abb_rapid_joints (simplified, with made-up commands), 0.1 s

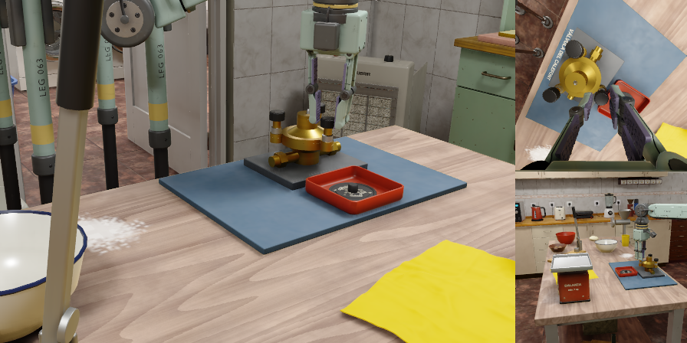R joints -58 113 86 99 67 90 -159, 722 49 113, 0 0 -100, 88 47 0, 28. Torso joints 501. Camera 1341 -631 371, -70 61 -36, 65 76 2
MoveAbsJ [-58.0,112.8,86.2,98.6,66.9,90.2,-159.1], v10, fine, tool0;
g_MoveTo 28.4;
Set_torso [501.0];

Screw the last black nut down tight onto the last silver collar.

MoveAbsJ [-58.0,112.3,85.8,98.7,67.3,90.6,-156.0], v20, fine, tool0;
g_MoveTo 17.4;
